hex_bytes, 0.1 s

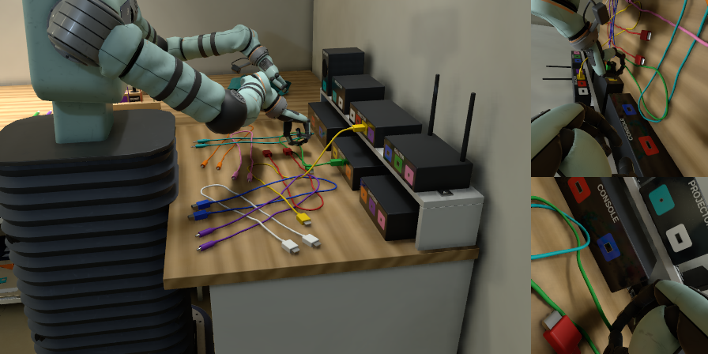R 87 501 1256, 17 96 -21, 95 -10 29, 0, tips 14 31 91, 16 41 92, 6 37 53. L 50 411 1492, 58 79 19, -31 1 95, 7, tips 14 -25 90, 15 -54 91, 5 -36 63. Base. Camera 531, -1 43 90, 100 2 0

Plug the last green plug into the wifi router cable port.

7F77EE80980D7FD81BFF08008008007FE7F57EA800800800800800800800800800E85800800800800800800800800800800800800
